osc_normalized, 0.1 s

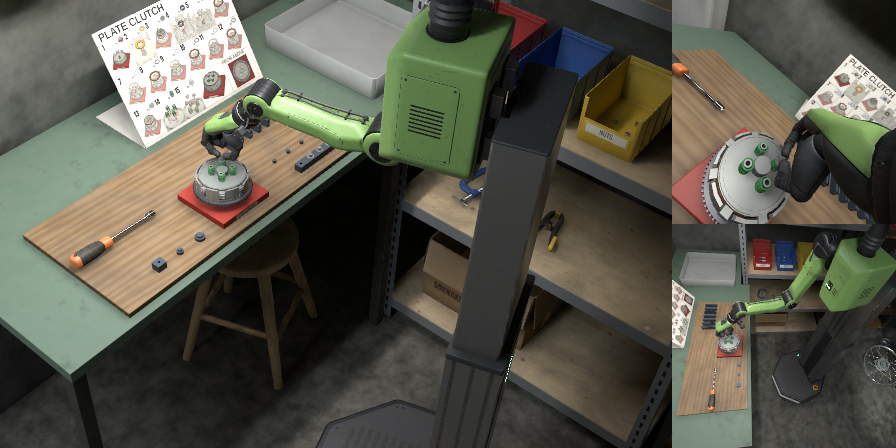R 573 -206 963, 0 0 -100, 99 -14 0, 0, tips 17 35 107, 20 55 109, 6 44 70, -10 42 62. Base. Camera -224 1238 2317, 24 -68 -69, -93 -37 4

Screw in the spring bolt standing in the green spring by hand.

[0.000, 0.000, 0.000, 0.000, 0.000, 0.000, 0.95, 0.002, -0.013, 0.000, -0.003, 0.019, 0.000, 0.000, 0.000, 0.000, 0.000, 0.000, 0.000, 0.000, 0.000, 0.000]
